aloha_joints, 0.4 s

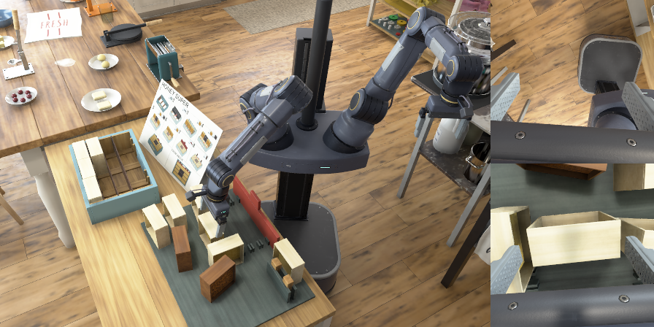R joints -34 61 -76 98 42 50 12, 474 -343 145, 1 -16 -99, -86 -50 7, 110. L joints 0 -1 0 84 -20 97 -2, 363 330 455, 0 0 -100, 0 -100 0, 110. Torso joints 573. Base. Camera 1408 -217 1314, -72 -1 -70, -4 100 2
[-0.003, -0.026, 0.000, 1.469, -0.352, 1.692, -0.041, 1.00, -0.588, 1.061, -1.321, 1.717, 0.737, 0.870, 0.214, 1.00, 0.573, 0.000, 0.000, 0.000]

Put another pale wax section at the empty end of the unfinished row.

[-0.003, -0.026, 0.000, 1.468, -0.352, 1.692, -0.041, 1.00, -0.578, 1.064, -1.313, 1.718, 0.742, 0.861, 0.209, 1.00, 0.573, 0.000, 0.000, 0.000]
